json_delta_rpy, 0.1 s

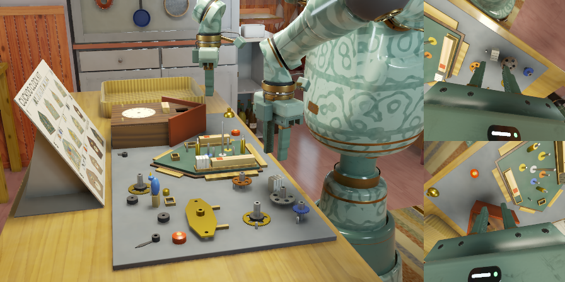R 394 -141 160, 0 1 -100, 28 96 1, 29. L 322 196 107, 0 0 -100, -30 95 0, 37. Base. Camera 641 1027 475, -20 -91 -36, -98 21 -1

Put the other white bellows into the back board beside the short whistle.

{"right": {"position": {"x": 0.6, "y": -24.6, "z": 2.6}, "rotation": {"roll": 0.0, "pitch": -0.2, "yaw": -1.9}}, "left": {"position": {"x": -0.5, "y": 0.1, "z": -6.6}}}
